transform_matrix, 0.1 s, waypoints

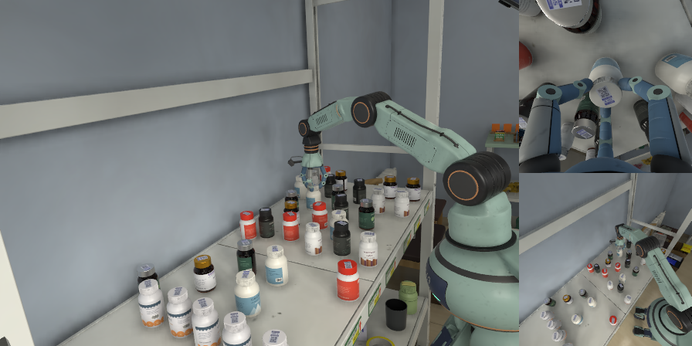R 381 -540 100, 0 0 -100, -25 -97 0, 42, tips 0 -29 146, 26 15 146, -24 14 146. Base. Camera 429 973 601, 11 -96 -27, -99 -9 -8
matrix: 0.968 -0.252 -0.002 0.381 -0.252 -0.968 0.003 -0.540 -0.003 -0.002 -1.000 0.100; gripper: 0.042; thumb: 0.000 -0.029 0.146; index: 0.026 0.015 0.146; middle: -0.024 0.014 0.146
base: 0.000 0.000 0.000

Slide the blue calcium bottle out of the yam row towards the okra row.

matrix: 0.968 -0.252 -0.003 0.381 -0.252 -0.968 0.004 -0.540 -0.004 -0.003 -1.000 0.098; gripper: 0.047; thumb: 0.000 -0.033 0.146; index: 0.029 0.017 0.146; middle: -0.027 0.016 0.146
